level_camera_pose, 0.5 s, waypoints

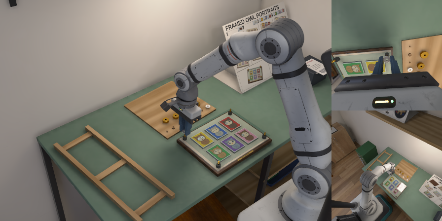R 74 964 1088, 0 100 0, -62 0 79, 19. Base. Camera 1032, 0 63 78, 100 0 0
R518741522500600500438500579019 B500500500

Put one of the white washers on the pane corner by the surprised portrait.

R519744522500600500438500579009
